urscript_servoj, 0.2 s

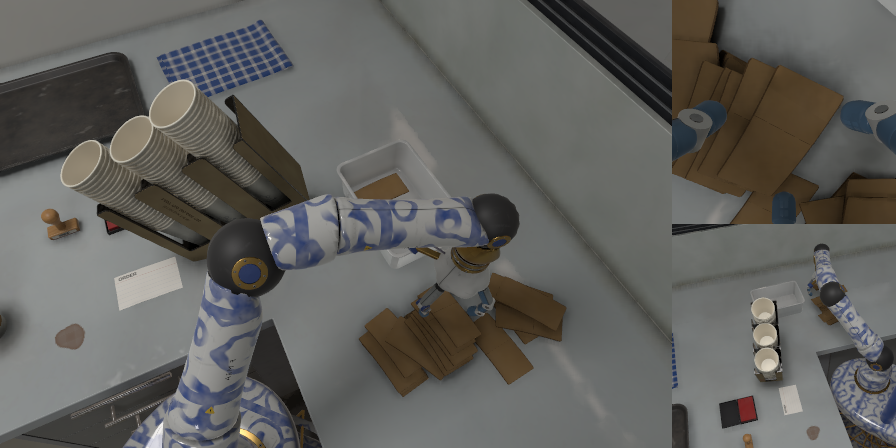R joints -5 42 -64 83 36 81 -23, 464 -271 60, -6 4 -100, 79 -61 -7, 83, tips 0 -50 147, 43 24 147, -43 25 147. Torso joints 461. Base. Camera 114 -208 831, 48 20 -86, 35 -94 -3
servoj([-0.0938, 0.7393, -1.1197, 1.4559, 0.6354, 1.4214, -0.3930])
rq_move(107)
set_thumb([0.000, -0.050, 0.147])
set_index([0.043, 0.024, 0.147])
set_middle([-0.043, 0.025, 0.147])
set_torso([0.461])
set_base([0.000, 0.000, 0.0000])

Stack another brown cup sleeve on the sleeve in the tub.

servoj([0.0129, 0.8127, -1.0607, 1.3822, 0.6605, 1.4480, -0.4221])
rq_move(105)
set_index([0.043, 0.025, 0.147])
set_base([0.000, 0.000, 0.0002])
